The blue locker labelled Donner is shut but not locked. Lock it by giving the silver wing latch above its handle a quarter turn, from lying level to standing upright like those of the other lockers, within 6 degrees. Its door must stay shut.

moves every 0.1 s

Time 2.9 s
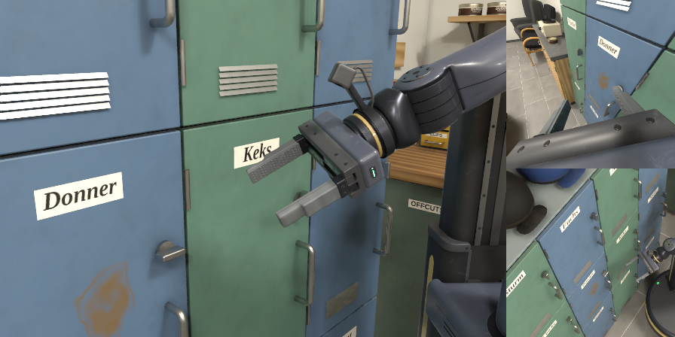C515 R504544387414548484465465587078e626469402

R481523506526511500487
R482522506527511500500
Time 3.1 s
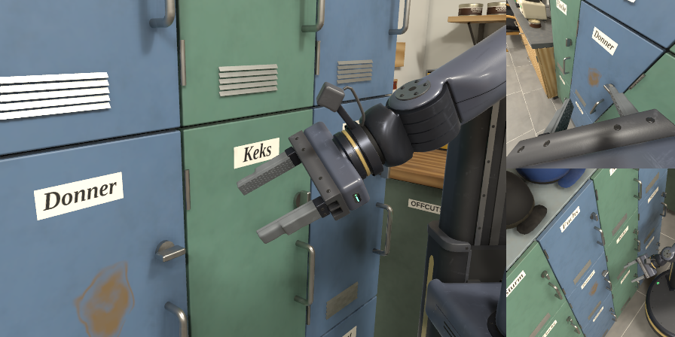C515 R500549388413550501471449581067e618468403

R484520506527510501487
R485519506526510501500
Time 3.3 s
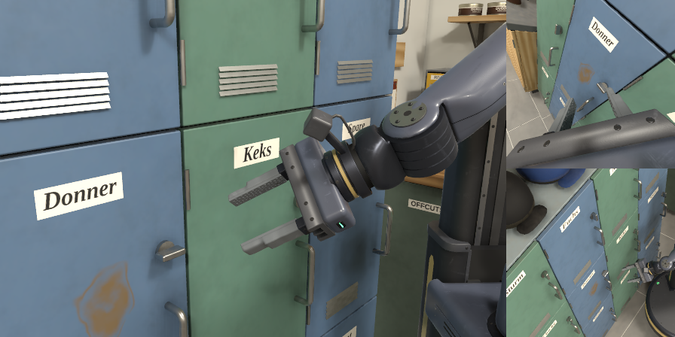C515 R496553389414548517477433571057e608468401

R485518506526511502488
R486517506526511503500
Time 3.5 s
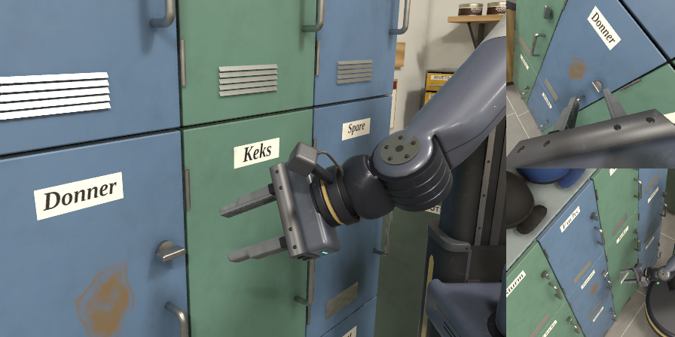C515 R493558391415542533483420558047e597469396

R487516506526511503488
R487515506526511503500
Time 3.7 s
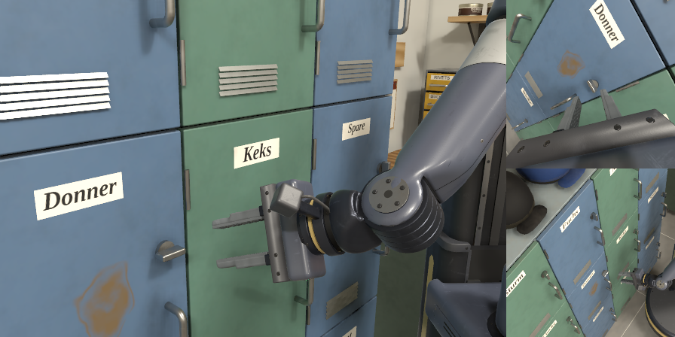C515 R490561392418533547489410543036e585472389

R487515507526511504500
R488514507524510504500
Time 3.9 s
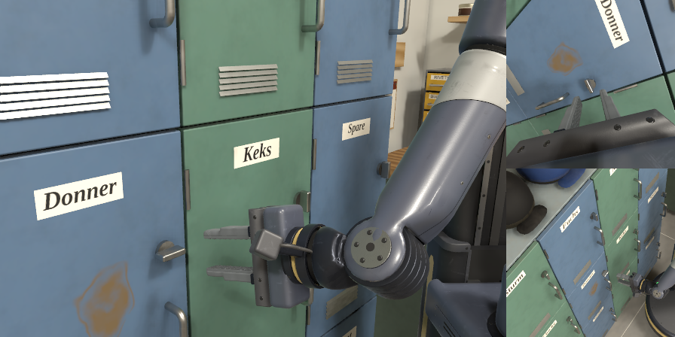C515 R487565393422520559494403525036e574478381

R489513507522509504500
R491510507518508504500
